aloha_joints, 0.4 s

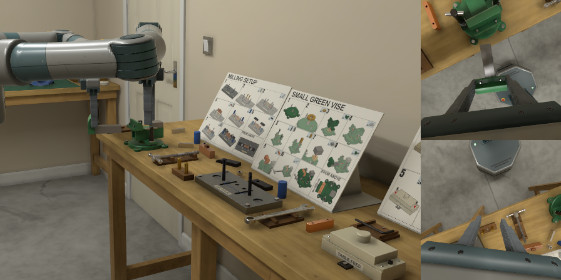R joints 97 51 -87 118 -82 95 -83, 525 -257 187, 0 0 -100, 50 87 0, 52. L joints 90 36 -91 128 -91 89 75, 464 124 104, 0 0 -100, -29 -96 0, 76. Torso joints 710. Base. Camera -78 -1696 535, 48 84 -26, 87 -49 2
[1.566, 0.622, -1.596, 2.227, -1.595, 1.549, 1.316, 0.59, 1.696, 0.896, -1.521, 2.063, -1.433, 1.663, -1.441, 0.40, 0.710, 0.000, 0.000, 0.000]

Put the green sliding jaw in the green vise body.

[1.539, 0.500, -1.595, 2.176, -1.619, 1.546, 1.664, 0.51, 1.694, 0.896, -1.523, 2.065, -1.436, 1.660, -1.440, 0.40, 0.711, 0.000, 0.000, 0.000]
